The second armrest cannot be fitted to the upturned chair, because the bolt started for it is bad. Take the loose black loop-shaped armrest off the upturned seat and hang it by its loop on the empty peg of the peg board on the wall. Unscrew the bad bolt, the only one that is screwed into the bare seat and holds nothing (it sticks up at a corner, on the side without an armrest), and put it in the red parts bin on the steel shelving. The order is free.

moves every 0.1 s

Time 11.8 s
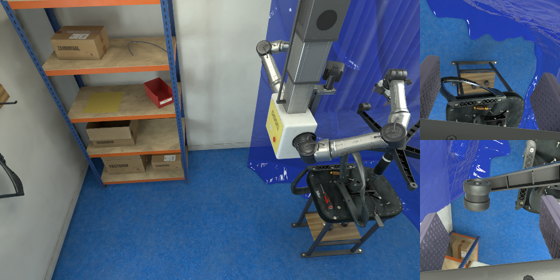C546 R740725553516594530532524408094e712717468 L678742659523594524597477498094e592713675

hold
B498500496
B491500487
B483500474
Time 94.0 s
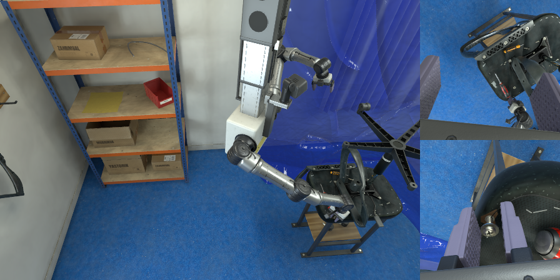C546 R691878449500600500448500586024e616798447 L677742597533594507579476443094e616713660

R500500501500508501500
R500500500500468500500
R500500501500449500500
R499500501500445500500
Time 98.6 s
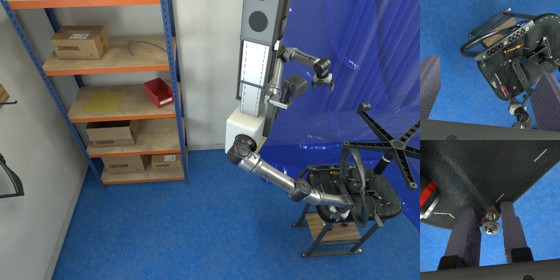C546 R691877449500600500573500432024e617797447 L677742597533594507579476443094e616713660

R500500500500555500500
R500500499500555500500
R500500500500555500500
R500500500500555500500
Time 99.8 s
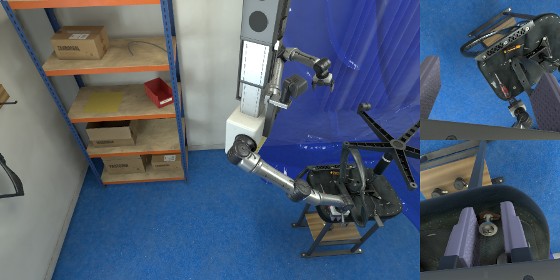C546 R691877449500600500401500511024e616798447 L677742597533594507579476443094e616713660

R500500500500555500500
R500500500500555500489
R500500500500555500500
R500500500500547500500
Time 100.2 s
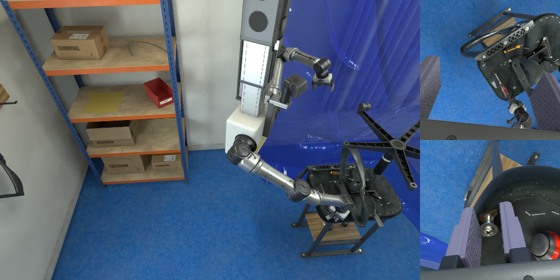C546 R691877449500600500433500574023e616798447 L677742597533594507579476443094e616713660

R500500500500509500500
R500500501500468500500
R500500501500448500500
R500501501500444500500
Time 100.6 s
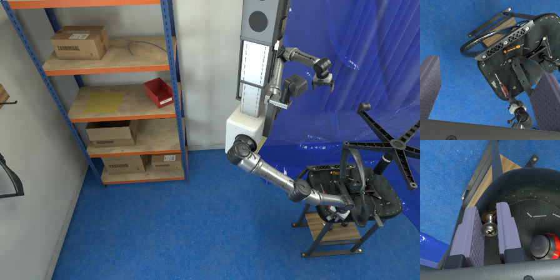C546 R691877448500600500422500563017e616798447 L677742597533594507579476443094e616713660

R499501502500444500505
R499500501500445501500
R498500501500445501500
R498500501500445500500
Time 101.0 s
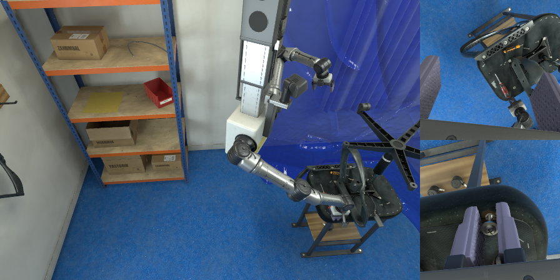C546 R691877449500600500400500495016e616798447 L677741597533594507579476443094e616713660

R499501500500445500500
R499501499500445500500
R499500499500445500500
R499500499500445500500
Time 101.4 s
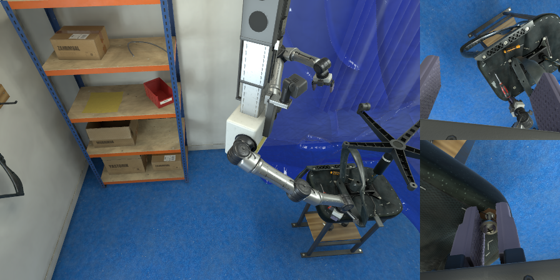C546 R691877449500600500437501423016e616798447 L677742597533594507579476443094e615713660

R500500499499445500500
R500500500500445500500
R500500500500445500500
R500500500500445500500
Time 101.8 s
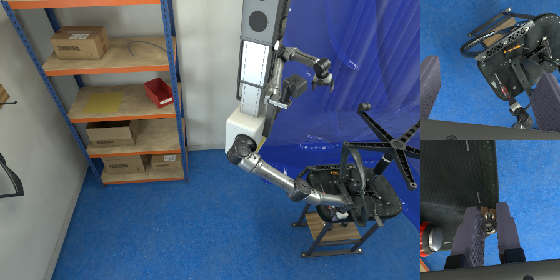C546 R691877449500600500515500401016e616798447 L677742597533594507579476443094e616713660

R500500501500445500500
R500500501500445500500
R500500501500445500500
R499500501500445500500
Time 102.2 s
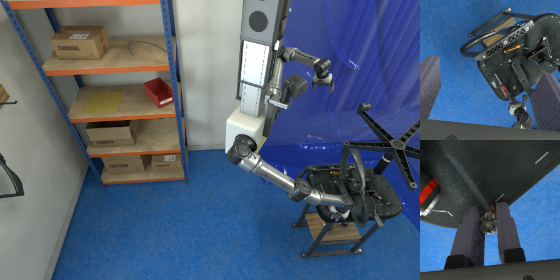C546 R691877449500600500588500453016e616797447 L677742597533594507579476443094e616713660

R499500501500444500500
R499500501500444501500
R499500500500445501500
R499500500500445500500
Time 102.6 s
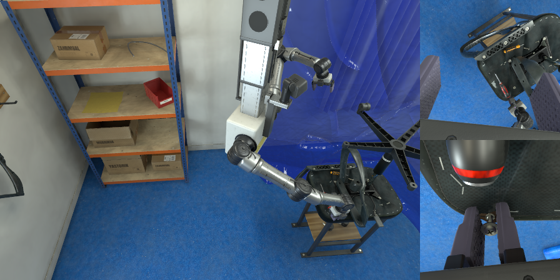C546 R691877449500600500597500524016e617797447 L677741597533594507579476443094e615713660

R499500499500445500500
R499500499500446500510
R500500499500445500508
R500500499500449500500
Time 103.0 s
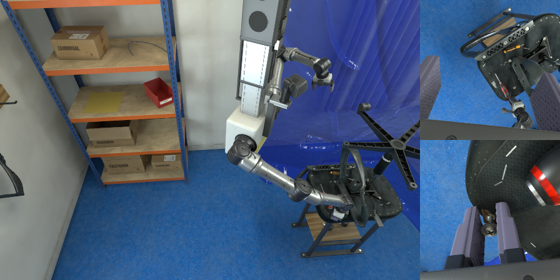C546 R691877449500600500548500588016e617797447 L677742597533594507579476443094e615713660

R500500500500468500500
R500500500
R500500500500498500500
hold
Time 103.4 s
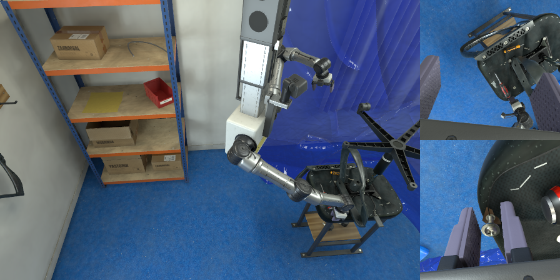C546 R691877449500600500510500599024e617797447 L677742597533594507579476443094e616713660

hold
hold
R500500500500523500500
R500500500500546500500
R500500500500555500500
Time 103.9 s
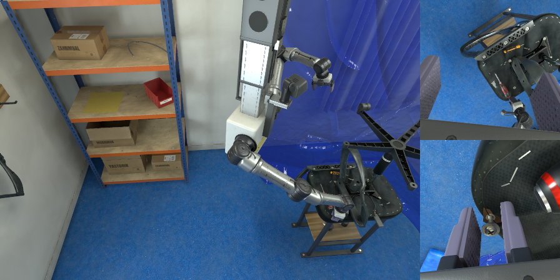C546 R691877449500600500533500594024e617797447 L677742597533594507579476443094e616713660

R500500500500555500500
R500500500500555500500
R500500500500555500500
R500500500500555500500
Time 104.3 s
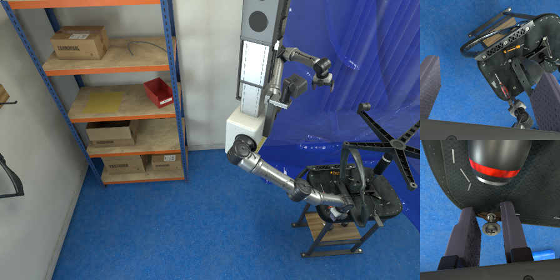C546 R691877449500600500596500529024e616797447 L677742597533594507579476443094e616713660

R500500500500555500500
R500500500500555500500
R500500500500555500500
R500500500500555500500
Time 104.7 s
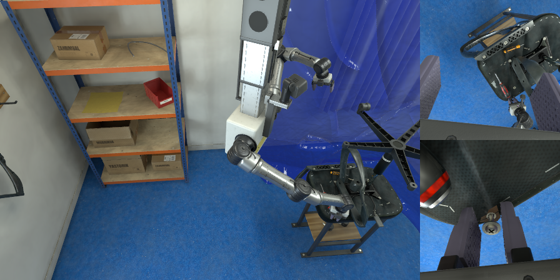C546 R691877449500600500586500449024e616797447 L677742597533594507579476443094e616713660

R500500500500555500500
R500500500500555500500
R500500500500555500500
R500500500500555500500
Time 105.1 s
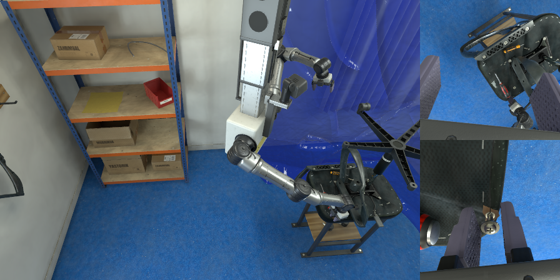C546 R691877449500600500520500402024e616798447 L677742597533594507579476443094e616713660

R500500500500555500500
R500500500500555500500
R500500500500555500500
R500501500500555500500
